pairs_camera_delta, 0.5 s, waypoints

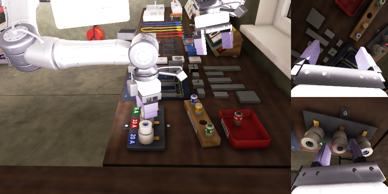R 3 31 665, 4 84 53, 34 49 -80, 52. L 220 -157 729, 18 95 26, -90 27 -35, 94. Base. Camera 454, -4 -84 -53

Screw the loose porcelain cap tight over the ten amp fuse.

R: position x=-60 y=-54 z=-39 rotation rx=-5.7 ry=-9.0 rz=-8.8 grip=+40 | L: position x=+0 y=+0 z=+0 | base forward=+0 left=+0 turn_left=+0.0
